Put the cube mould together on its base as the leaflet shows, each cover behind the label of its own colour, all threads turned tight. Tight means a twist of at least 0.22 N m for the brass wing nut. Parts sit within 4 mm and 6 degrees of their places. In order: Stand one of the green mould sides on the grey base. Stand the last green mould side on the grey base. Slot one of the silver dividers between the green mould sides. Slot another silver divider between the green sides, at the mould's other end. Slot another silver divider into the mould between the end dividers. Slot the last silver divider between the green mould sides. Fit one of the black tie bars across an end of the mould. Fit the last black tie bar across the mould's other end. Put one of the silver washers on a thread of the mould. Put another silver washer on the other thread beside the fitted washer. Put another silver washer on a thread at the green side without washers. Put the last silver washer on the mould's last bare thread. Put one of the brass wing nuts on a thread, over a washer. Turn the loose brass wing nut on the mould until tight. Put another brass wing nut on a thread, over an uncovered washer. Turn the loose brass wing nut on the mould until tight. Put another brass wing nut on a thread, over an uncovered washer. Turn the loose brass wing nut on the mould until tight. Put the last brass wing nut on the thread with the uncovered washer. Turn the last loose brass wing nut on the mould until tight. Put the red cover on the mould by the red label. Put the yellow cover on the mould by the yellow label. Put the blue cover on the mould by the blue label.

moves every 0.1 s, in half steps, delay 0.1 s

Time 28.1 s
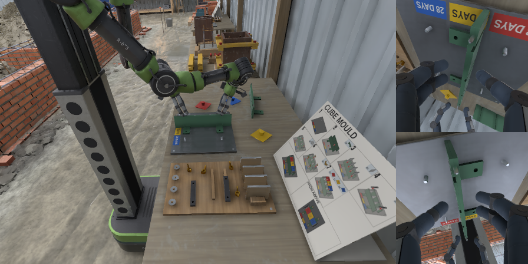C537 R520635472459590485497482402039t500472646i512528647m488527647e463575431 L476635473540586469502533594039t500529645i512473646m488473646e402587542

R496554496t500506500i500495500m500495500 L498554498
R498550498t500506500i500495500m500495500 L498550498t500496500i500505500m500505500
R500540498t500506500i500495500m500495500 L498540498t500496500i500504500m500505500
R498530498t500506500i500495500m500495500 L498530500i500504500
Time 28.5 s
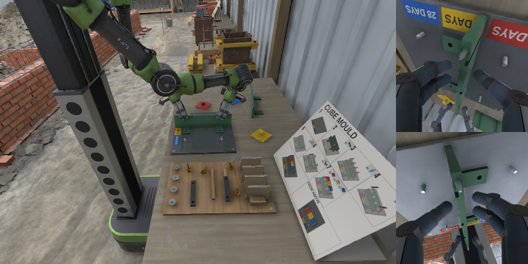C537 R520644471459590485497482402025t500479646i512522647m488521647e464574431 L476644472540586469503533594028t500524645i512478646m488479646e402587542

Rt500506500i500495500m500495500 L498516500t500496500i500505500m500505500
R496506500t500506500i500495500m500495500 Lt500496500m500505500
R498500500t500506500i500495500m500495500 Li500504500m500505500
Rt500500499i500495500m500495500 Lt500496500i500505500m500505500
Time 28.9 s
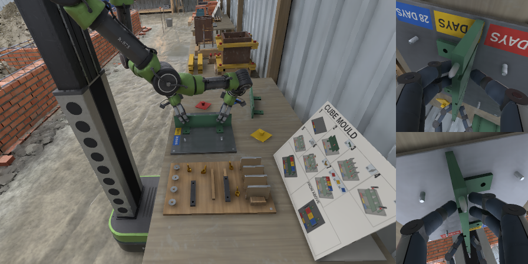C537 R520647471459590485497482402013t500486646i512516647m488516647e464573431 L476647472540586469502533594018t500519645i512483646m488484646e402587542

Rt500499499i500495500m500495500 Lt500496500m500505500
Ri500494500m500495500 Li500505500m500505500
Ri500494500m500499500 Lt500496501i500505500m500500499
Ri500494499 Li500505500m500499499
